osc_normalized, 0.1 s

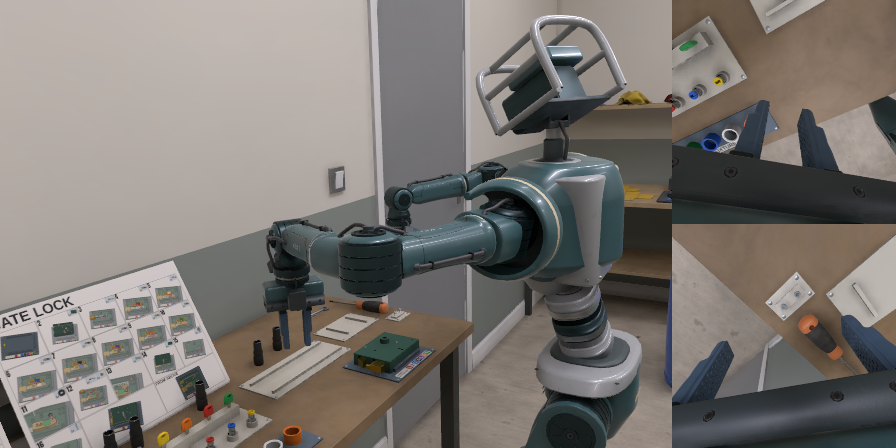R 478 -158 123, 1 1 -100, 50 87 2, 110. L 399 387 147, 1 -1 -100, -64 -77 0, 30. Base. Camera -288 1181 595, 58 -79 -21, -81 -58 -5

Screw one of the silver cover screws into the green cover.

[0.000, 0.000, -0.065, -0.001, 0.000, -0.007, -1.00, 0.000, 0.000, 0.000, 0.000, 0.000, 0.000, 0.45, 0.000, 0.000, 0.000]
